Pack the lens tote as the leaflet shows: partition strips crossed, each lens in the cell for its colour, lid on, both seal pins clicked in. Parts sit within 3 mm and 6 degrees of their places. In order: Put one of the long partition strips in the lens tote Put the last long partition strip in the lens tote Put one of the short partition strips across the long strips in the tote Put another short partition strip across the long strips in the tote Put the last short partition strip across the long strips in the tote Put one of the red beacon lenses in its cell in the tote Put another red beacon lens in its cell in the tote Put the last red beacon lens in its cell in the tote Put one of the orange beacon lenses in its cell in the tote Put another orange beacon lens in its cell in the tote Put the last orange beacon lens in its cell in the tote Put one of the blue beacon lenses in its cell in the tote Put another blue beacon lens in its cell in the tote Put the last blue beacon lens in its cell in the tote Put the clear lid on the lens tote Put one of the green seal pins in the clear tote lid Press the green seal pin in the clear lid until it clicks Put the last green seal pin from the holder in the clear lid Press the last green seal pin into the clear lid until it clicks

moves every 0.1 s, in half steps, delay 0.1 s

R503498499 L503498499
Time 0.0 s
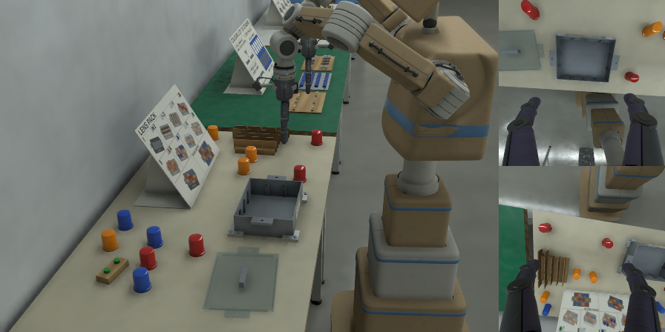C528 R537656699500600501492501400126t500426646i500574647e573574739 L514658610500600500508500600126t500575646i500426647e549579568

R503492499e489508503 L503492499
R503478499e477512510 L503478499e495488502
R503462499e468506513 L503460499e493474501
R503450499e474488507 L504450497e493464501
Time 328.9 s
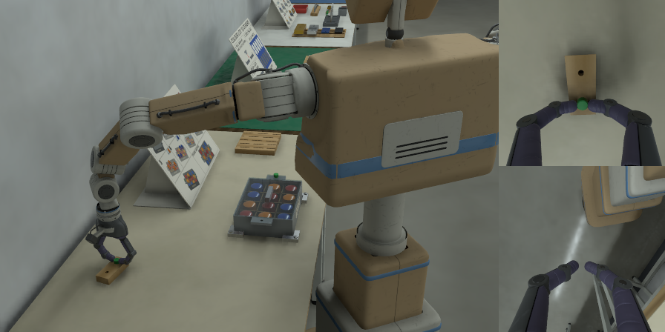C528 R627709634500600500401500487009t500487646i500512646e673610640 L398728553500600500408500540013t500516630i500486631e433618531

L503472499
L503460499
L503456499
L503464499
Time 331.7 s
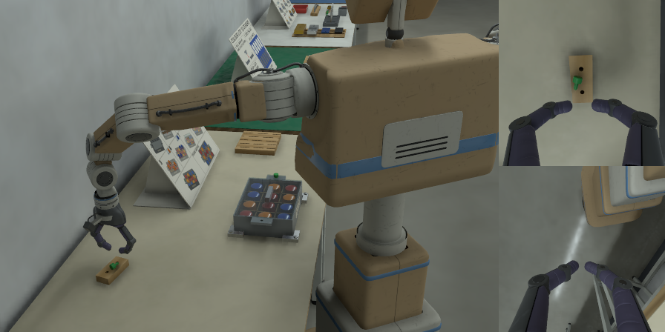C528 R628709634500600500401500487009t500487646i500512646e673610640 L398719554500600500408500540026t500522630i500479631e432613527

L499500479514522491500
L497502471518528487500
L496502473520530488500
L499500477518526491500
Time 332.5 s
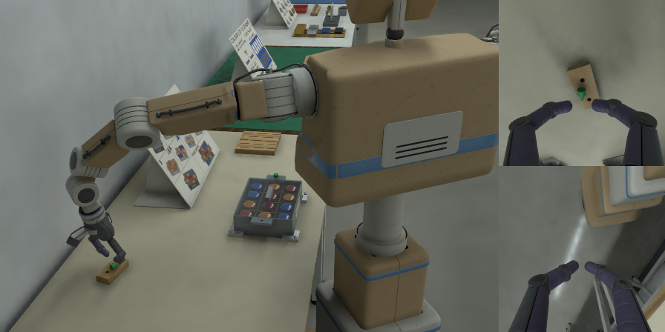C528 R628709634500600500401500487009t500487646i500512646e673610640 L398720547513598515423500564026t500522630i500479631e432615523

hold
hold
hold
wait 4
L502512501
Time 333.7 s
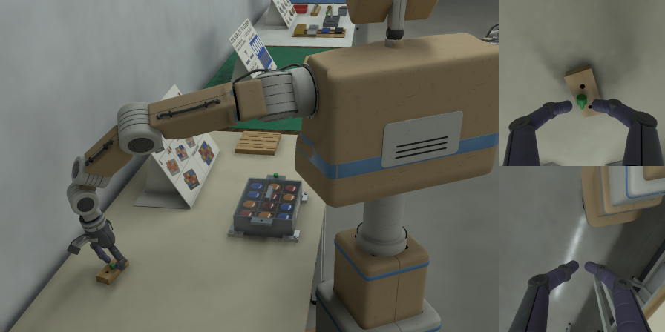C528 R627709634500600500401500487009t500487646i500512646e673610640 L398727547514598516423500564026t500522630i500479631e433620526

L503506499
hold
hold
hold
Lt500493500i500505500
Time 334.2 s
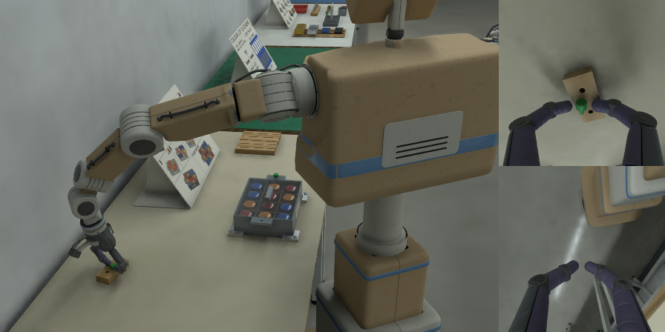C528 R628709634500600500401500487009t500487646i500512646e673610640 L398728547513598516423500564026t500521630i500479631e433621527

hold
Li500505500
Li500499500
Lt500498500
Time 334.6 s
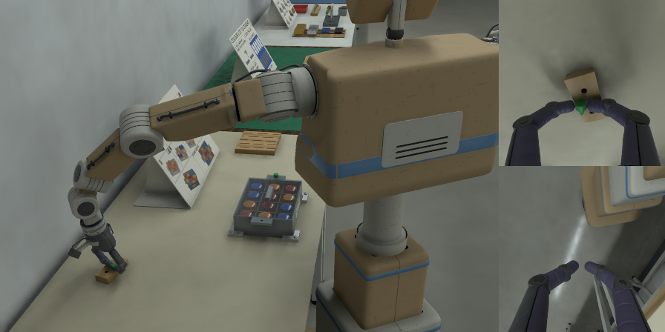C528 R627709634500600500401500487009t500487646i500512646e673610640 L398728547513598516423500564015t500515630i500483631e433621527

hold
Lt500497500
Lt500497500
Lt500497500
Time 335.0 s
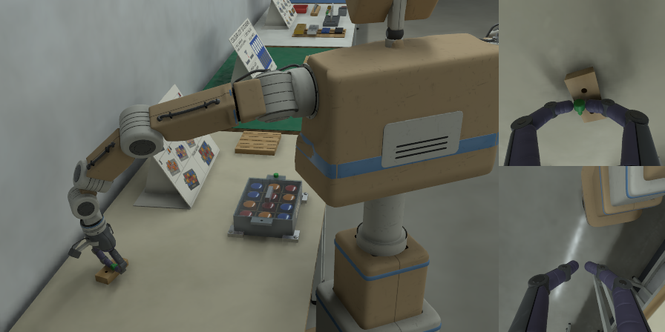C528 R627709634500600500401500487009t500487646i500512646e673610640 L398728547513598516423500564015t500512630i500480631e433621527

Lt500497500
L503490499t500502500i500502499
L503478499
L503466499i500503499
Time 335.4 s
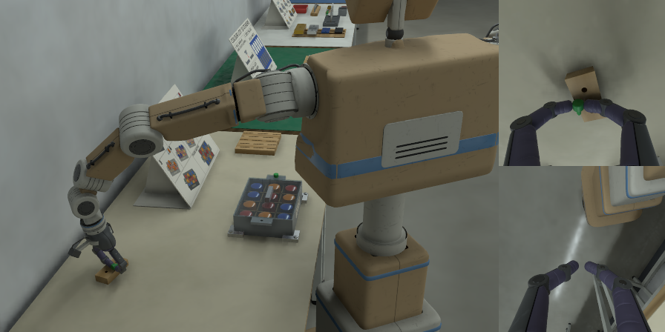C528 R627709634500600500401500487009t500487646i500512646e673610640 L397726547513598516423500564015t500512630i500481630e433620526

L503456499
L503458499t500499500
L503472499
L504486500
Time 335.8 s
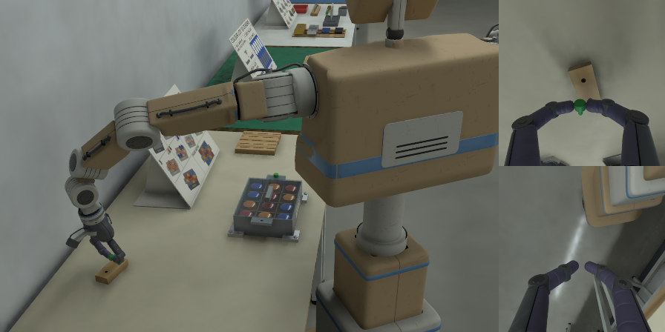C528 R628709634500600500401500487009t500487646i500512646e673610640 L398720547513598516423500564014t500513630i500482630e432615522

hold
L503496499
hold
hold
B497502500
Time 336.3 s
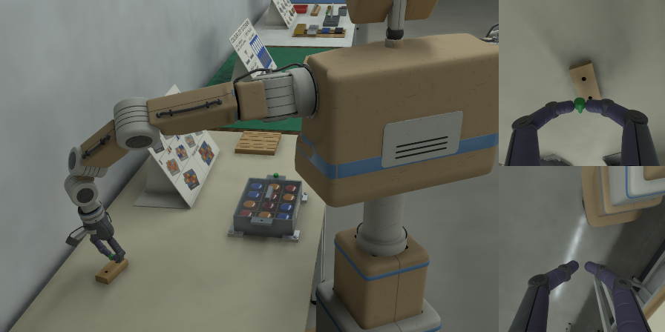C528 R627709634500600500401500487009t500487646i500512646e673610640 L398719547513598516423500564014t500512630i500482630e432615522

B487508499
B477514498
B474515498
B480511499
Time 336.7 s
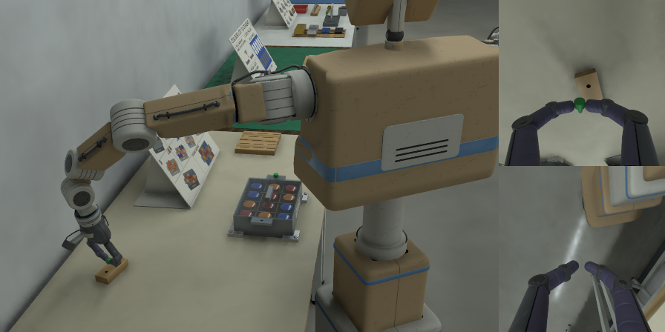C528 R626709625500600500401500487009t500487646i500512646e672610631 L396719539513598516423500564014t500512630i500482630e431615514

hold
hold
hold
hold
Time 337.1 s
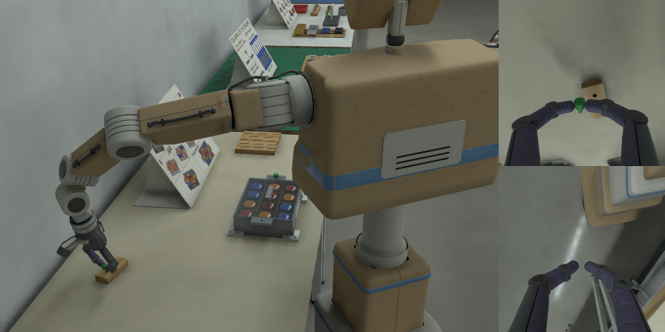C528 R626709624500600499401500487009t500487646i500512646e671610629 L396719538513598516423500564014t500512630i500482630e430615512

hold
hold
hold
hold
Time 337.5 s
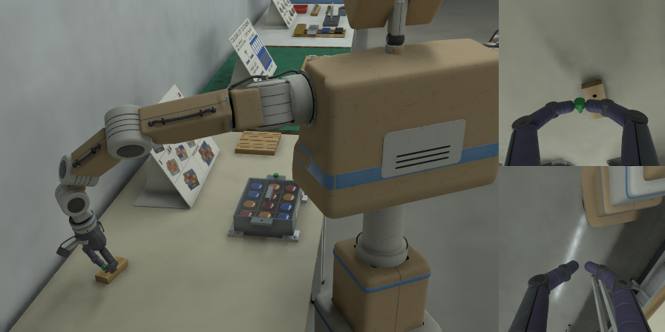C528 R626709623500600500401500487009t500487646i500512646e671610629 L395719537513598516423500564014t500512630i500482630e430615512

hold
hold
L518482505504484497500
L535468511505468494500
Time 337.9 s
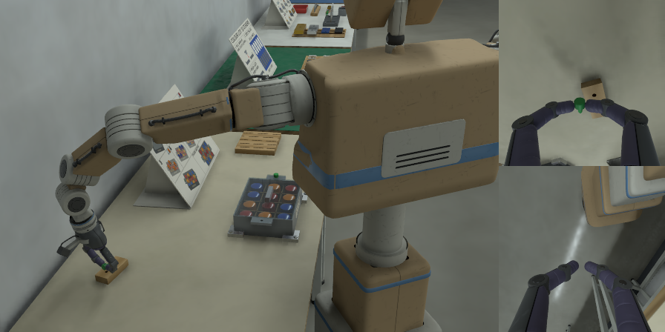C528 R626709623500600500401500487009t500487646i500512646e671610629 L397719538513598517421500561014t500512630i500482630e430614510

L547462518508454488500
L554464521510448485500
L558468523511444483500
L558472523510444480500
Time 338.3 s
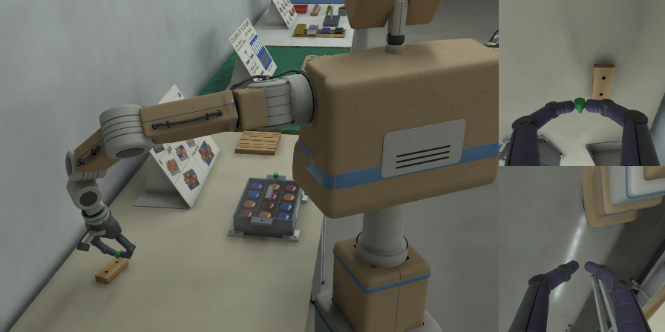C528 R626709623500600500401500487009t500487646i500512646e671610629 L407712542514595528405505530014t500512630i500482630e433609497

L558476523511446479500
L556480522511448479500
L556482522510448476500
L556484522511448474500e518502465
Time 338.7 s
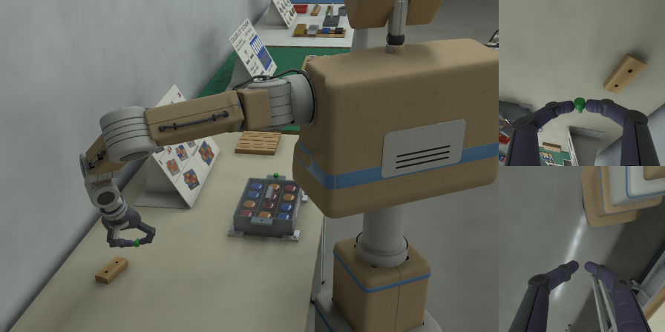C528 R626709623500600500401500487009t500487646i500512646e671610629 L418708548515591540402519493014t500512630i500482630e436606488

L554486521509452473500e518506469
L554486521509452473500
L552488520509454473500
L551488520509456473500
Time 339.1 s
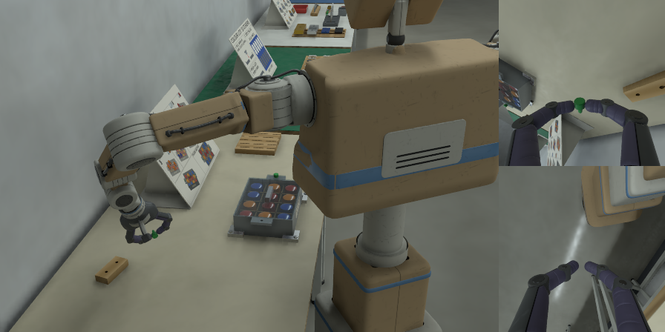C528 R626709623500600500401500487009t500487646i500512646e671610629 L429705553515585550415538462014t500512630i500482630e440607482

L551490520509458471500
L551490520509458469500
L550492521509460469500
L549492519509462469500e514516482
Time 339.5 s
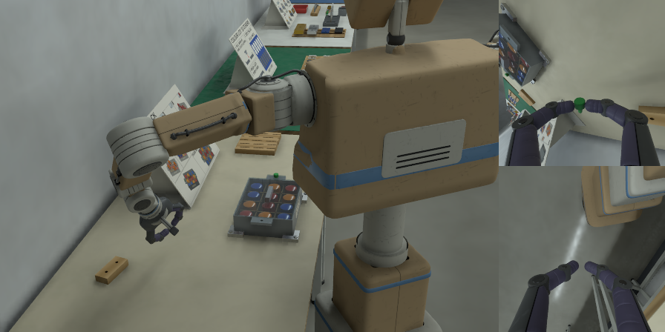C528 R626709623500600500401500487009t500487646i500512646e671610629 L438704557516579560439556443014t500512630i500482630e442609478

L549492519508462468500e512518486
L547492518508464468500e511518488
L549494519508466468500e509518491
L544496519508468468500e503514499
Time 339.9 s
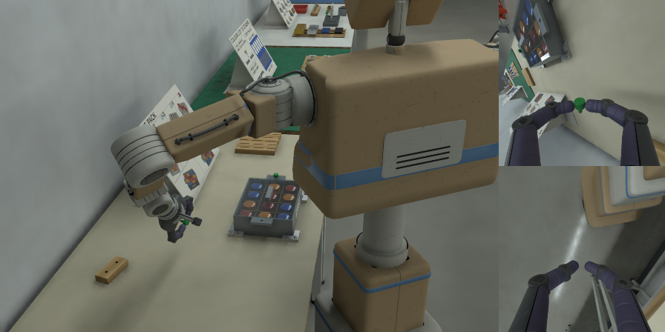C528 R626709623500600500401500487009t500487646i500512646e671610629 L448703562517572568470569434014t500512630i500482630e445612475

L543496518508470468500e474484534
L541496517508470468500e452470565
L545498517506472467500e450480578
L544496519508472468500e461500575
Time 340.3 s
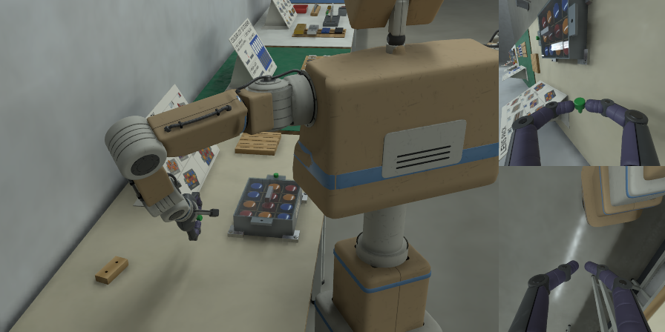C528 R626709623500600500401500487009t500487646i500512646e671610629 L456703566517565574501575434014t500512630i500482630e438609485

L545496517509472466500
L544496516509472466500
L543498518508474463500
L543498518508476463500e490544554
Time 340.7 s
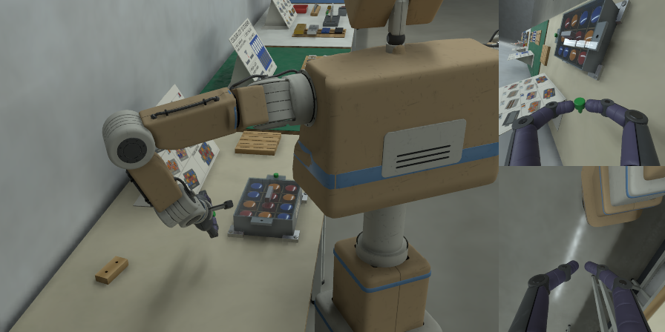C528 R626709623500600500401500487009t500487646i500512646e671610629 L465702570517557580533574441014t500512630i500482630e433614499

L541500517507476465500e497548541
L543500518508476463500e503554529
L541500517507478465500e508552520
L541500517508480463500e512554515
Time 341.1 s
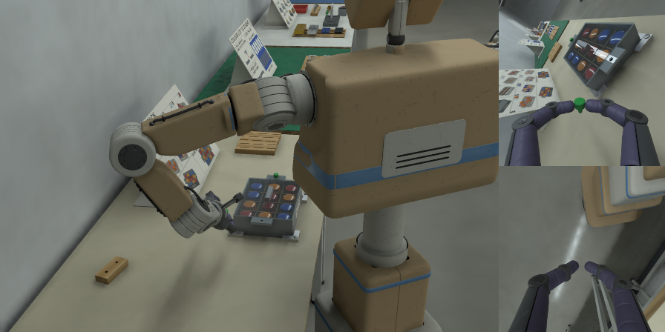C528 R626709623500600500401500487009t500487646i500512646e671610629 L474703574517549586559564451014t500512630i500482630e433624505

L541502517508480463500e515554510
L541502517506482463500e517552511
L541504517505482464500e518552514
L541504517506484463500
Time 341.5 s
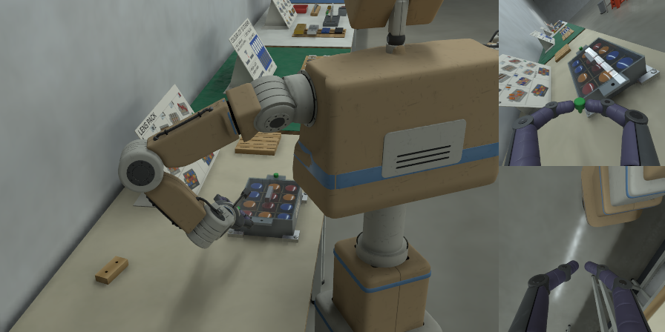C528 R626709623500600500401500487009t500487646i500512646e671610629 L481703578517540590580548463014t500512630i500482630e436634508

L541506517506484463500
L539506516508486463500e528550503
L539508516506486463500
L538508513505486464500
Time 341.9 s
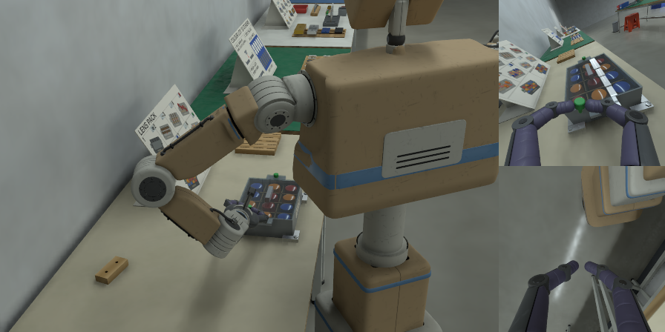C528 R626709623500600500401500487009t500487646i500512646e671610629 L490705581518531593593525474014t500512630i500482630e442645509

L536510514506488467500e530542498
L529512513506492471500
L523512508503494477500
L520508506502496483500
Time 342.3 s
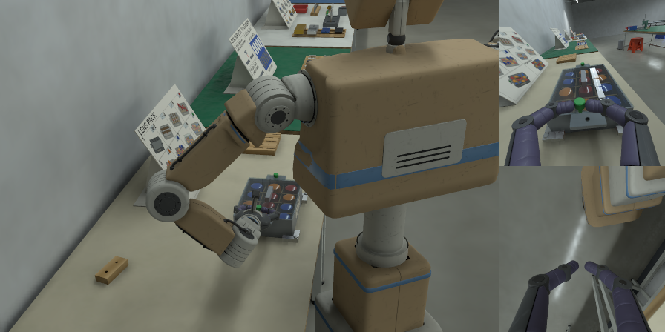C528 R626709623500600500401500487009t500487646i500512646e671610629 L496708584517524595598505481014t500512630i500482630e448653509

L512506504501496489500
hold
L501500498
L501498498500500500500
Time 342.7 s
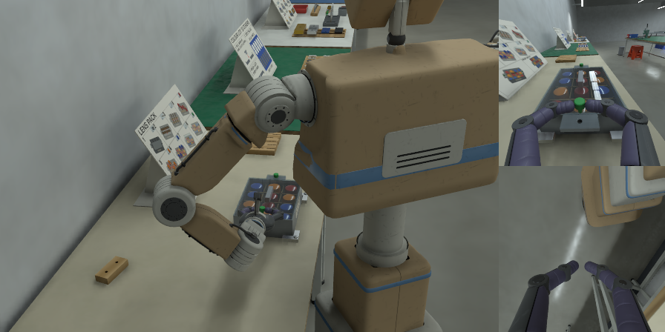C528 R626709623500600500401500487009t500487646i500512646e671610629 L497709585517523596598500483014t500512630i500482630e450655509

hold
L501498498
hold
hold
L499498497
L499500497
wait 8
L497510496501502498500
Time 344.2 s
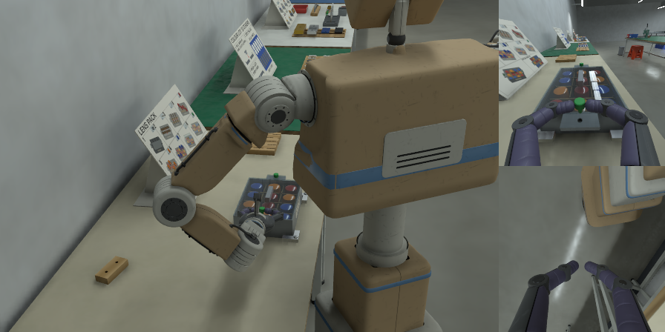C528 R626709623500600500401500487009t500487646i500512646e671610629 L497709585517523596598501483014t500512630i500482630e450655509

L497522494e511508488
L498522495503502499500
L499516497
L500508500500500500500
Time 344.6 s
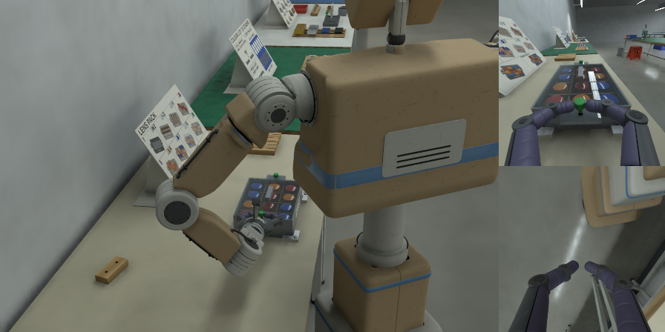C528 R626709623500600500401500487009t500487646i500512646e671610629 L496713584518522596598500481014t500512630i500482630e452657508

hold
hold
hold
L499498497t500501500
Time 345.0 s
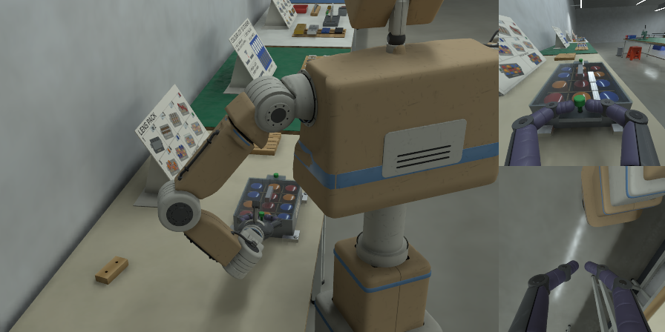C528 R626709623500600500401500487009t500487646i500512646e671610629 L497714584518522596598500481014t500512630i500482630e452657508

Lt500505500i500498500
Lt500509500i500495501
L501498498t500510500
hold
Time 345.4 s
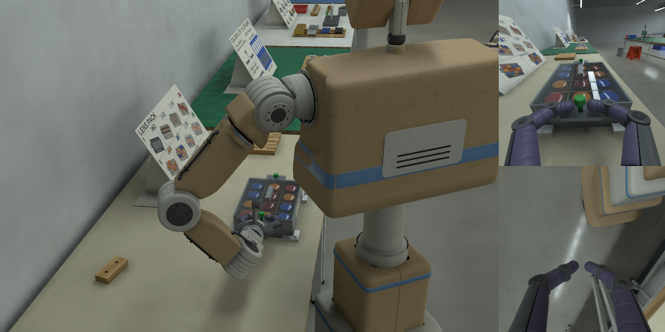C528 R626709623500600500401500487009t500487646i500512646e671610629 L496714584518522596598500481022t500519630i500480630e452657508

Li500498500
hold
hold
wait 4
L501486498
